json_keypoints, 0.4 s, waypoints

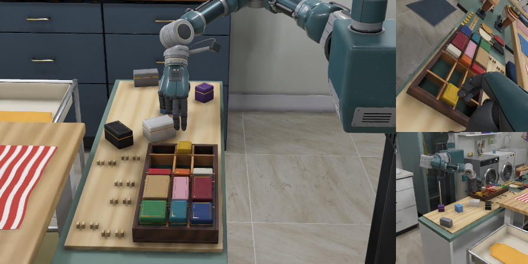R 474 -110 914, -2 -1 -100, 3 100 -1, 57, tips 15 11 125, 24 83 126, 6 83 125, -10 41 62, -22 40 56. Base. Camera 411 1326 1647, 1 -88 -47, -100 -2 1
{"arm": {"points": [475.8, -109.3, 1033.5, 472.8, -148.6, 913.8, 475.0, -71.5, 913.3], "thumb": [14.7, 10.6, 124.7], "index": [23.7, 82.9, 125.7], "middle": [6.5, 82.7, 125.4], "ring": [-9.9, 40.5, 62.5], "little": [-21.7, 39.8, 56.2]}, "base": [0.0, 0.0, 0.000]}

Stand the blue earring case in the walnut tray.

{"arm": {"points": [500.0, -258.0, 1034.8, 495.8, -296.9, 914.9, 504.6, -220.1, 914.6], "thumb": [14.8, 10.2, 124.7], "index": [23.7, 83.2, 125.7], "middle": [6.4, 82.8, 125.9], "ring": [-9.9, 40.7, 66.0], "little": [-20.9, 39.8, 58.9]}}
